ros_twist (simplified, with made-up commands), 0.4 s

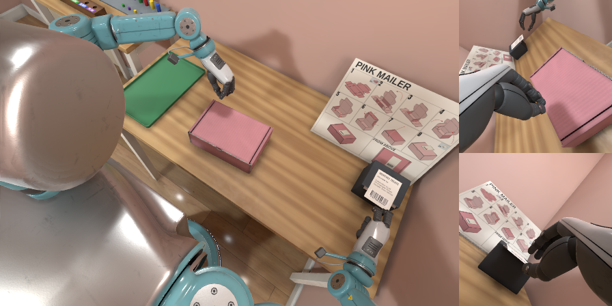R 465 -494 895, 81 -7 -58, 58 -4 81, 19, tips 15 30 124, 21 63 125, 4 63 125. L 527 74 966, 1 0 -100, -8 100 0, 0, tips 15 -42 124, 21 -52 126, 4 -50 125. Base. Camera 112 -226 1553, 39 24 -89, 56 -83 2

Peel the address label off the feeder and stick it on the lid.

right_twist: {linear: {x: 0.108, y: -0.005, z: -0.035}, angular: {x: -0.01, y: -0.28, z: 0.01}}
right_gripper: {position: 0.019}
right_thumb: {thumb_x: 0.000, thumb_y: 0.000, thumb_z: 0.000}
right_index: {index_x: 0.000, index_y: 0.000, index_z: 0.000}
right_middle: {middle_x: 0.000, middle_y: 0.000, middle_z: 0.000}
left_twist: {linear: {x: 0.000, y: 0.000, z: 0.000}, angular: {x: 0.00, y: 0.00, z: 0.00}}
left_gripper: {position: 0.000}
left_thumb: {thumb_x: 0.000, thumb_y: 0.000, thumb_z: 0.000}
left_index: {index_x: 0.000, index_y: 0.000, index_z: 0.000}
left_middle: {middle_x: 0.000, middle_y: 0.000, middle_z: 0.000}
cmd_vel: {linear: {x: 0.000, y: 0.000}, angular: {z: 0.000}}
